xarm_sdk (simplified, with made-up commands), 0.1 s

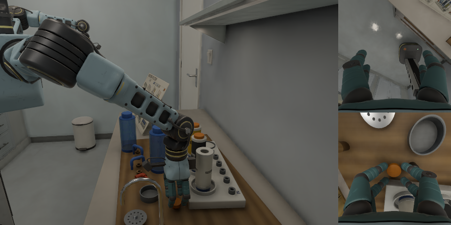R 306 -561 43, 0 0 -100, 52 85 0, 26, tips 19 -21 131, 19 21 131, -19 21 131, -19 -21 131. L 447 319 325, 0 0 -100, 0 -100 0, 112, tips 19 66 131, 19 -66 131, -19 -66 131, -19 66 131. Base. Camera -50 -930 470, 63 71 -32, 74 -67 0
right.set_servo_cartesian([306.3, -561.1, 43.3, 179.9, -0.3, 148.4])
right.set_gripper_position(200)
right.move_thumb(18.8, -21.3, 131.2)
right.move_index(18.6, 21.2, 131.1)
right.move_middle(-18.6, 21.2, 131.4)
right.move_ring(-18.6, -21.0, 131.2)
left.set_servo_cartesian([447.5, 318.6, 325.4, 180.0, 0.1, 0.1])
left.set_gripper_position(850)
left.move_thumb(18.6, 66.1, 131.0)
left.move_index(18.6, -66.1, 131.0)
left.move_middle(-18.6, -66.1, 131.0)
left.move_ring(-18.6, 66.1, 131.0)
base.move(0.0, 0.0, 0.0)

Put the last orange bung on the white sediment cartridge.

right.set_servo_cartesian([306.1, -560.7, 31.8, 180.0, -0.2, 148.3])
right.move_thumb(18.8, -21.4, 131.2)
right.move_index(18.6, 21.4, 131.1)
right.move_middle(-18.6, 21.4, 131.5)
right.move_ring(-18.6, -21.1, 131.2)
left.set_servo_cartesian([447.5, 318.6, 325.3, 179.9, 0.1, 0.1])
